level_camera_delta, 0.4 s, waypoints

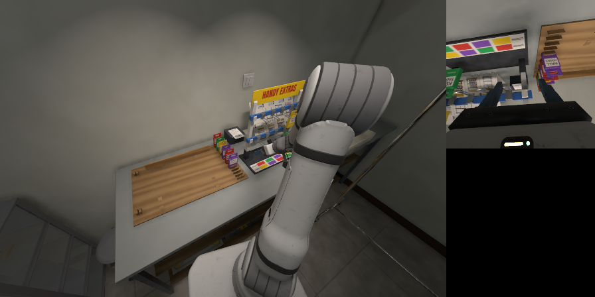R 215 532 588, -29 74 60, -91 -1 -42, 78. Base. Head -14 41. Camera 715, 0 66 75, 100 0 0

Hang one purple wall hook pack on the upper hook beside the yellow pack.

R361584507496497497500 B500500500
